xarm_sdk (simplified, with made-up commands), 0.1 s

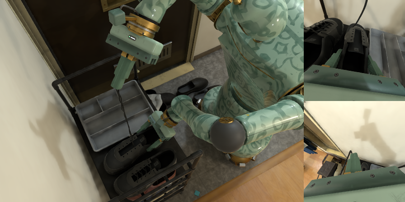R 692 36 1172, 69 40 -61, 50 -86 1, 0. L 639 22 679, 79 3 -61, 4 -100 0, 72. Camera 756 354 1680, -20 -42 -89, -89 46 -2
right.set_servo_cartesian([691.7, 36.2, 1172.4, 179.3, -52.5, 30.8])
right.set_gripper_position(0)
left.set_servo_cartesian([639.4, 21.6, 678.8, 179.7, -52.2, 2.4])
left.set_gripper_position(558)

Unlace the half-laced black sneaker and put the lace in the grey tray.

right.set_servo_cartesian([694.5, 30.3, 1170.6, 179.4, -52.4, 29.8])
left.set_servo_cartesian([640.0, 23.0, 670.0, 179.9, -51.3, 2.4])
left.set_gripper_position(479)
